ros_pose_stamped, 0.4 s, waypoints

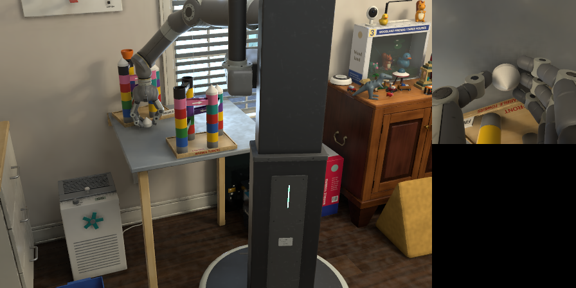R 547 521 761, 0 1 -100, -7 100 1, 41, tips 0 -30 175, 30 29 177, 0 35 179, -30 27 177. Base. Camera -1356 247 1526, 91 -2 -42, -2 -100 -1
pose: {position: {x: 0.5466, y: 0.5208, z: 0.7606}, orientation: {x: -0.033, y: 0.999, z: 0.003, w: 0.001}}
gripper: {position: 0.0411}
thumb: {thumb_x: 0.0000, thumb_y: -0.0299, thumb_z: 0.1747}
index: {index_x: 0.0303, index_y: 0.0286, index_z: 0.1769}
middle: {middle_x: 0.0000, middle_y: 0.0345, middle_z: 0.1787}
ring: {ring_x: -0.0303, ring_y: 0.0272, ring_z: 0.1770}
base: {forward: 0.0000, left: 0.0000, turn_left: 0.000}

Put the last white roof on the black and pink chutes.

pose: {position: {x: 0.5222, y: 0.5054, z: 0.8456}, orientation: {x: 0.014, y: 1.000, z: 0.000, w: 0.001}}
gripper: {position: 0.0265}
thumb: {thumb_x: 0.0000, thumb_y: -0.0282, thumb_z: 0.1749}
index: {index_x: 0.0303, index_y: 0.0275, index_z: 0.1771}
middle: {middle_x: 0.0000, middle_y: 0.0272, middle_z: 0.1777}
ring: {ring_x: -0.0303, ring_y: 0.0271, ring_z: 0.1775}
